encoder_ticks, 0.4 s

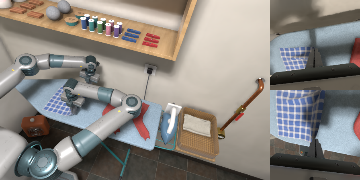R joints 101 39 -91 131 -83 81 -87, 452 -110 935, 4 14 -99, -1 -99 -14, 2. L joints 105 -10 -107 55 -71 90 -119, 670 -111 936, 1 14 -99, -1 -99 -14, 2. Torso joints 612. Base. Camera -83 -561 1844, 69 10 -72, 26 -96 11
3195,2490,1017,3543,1107,2972,1063,2,3238,1933,832,2673,1235,3070,696,2,612,0,0,2048

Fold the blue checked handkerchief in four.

3226,2406,1020,3500,1150,3011,1102,0,3256,2013,856,2759,1244,3046,705,0,612,0,0,2048
